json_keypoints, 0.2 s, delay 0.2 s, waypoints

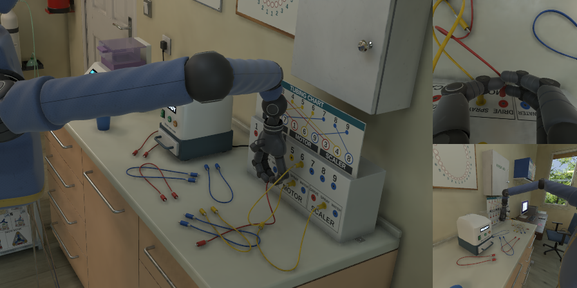R 855 -259 984, 5 1 -100, -22 97 0, 0, tips 0 -14 158, 15 2 158, -15 11 160. Base. Camera 79 -1747 1909, 33 84 -44, 94 -34 5
{"arm": {"points": [849.0, -260.2, 1104.2, 857.0, -268.8, 984.4, 852.5, -249.3, 984.4], "thumb": [0.0, -13.7, 158.5], "index": [15.2, 1.8, 158.3], "middle": [-15.2, 11.3, 160.2]}, "base": [0.0, 0.0, 0.000]}

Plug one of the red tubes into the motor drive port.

{"arm": {"points": [852.1, -258.3, 1103.8, 859.9, -266.4, 983.9, 855.3, -247.0, 983.9], "thumb": [0.0, -0.2, 150.1], "index": [15.2, -4.5, 153.6], "middle": [-15.2, -1.0, 153.7]}, "base": [0.1, 0.0, 0.001]}
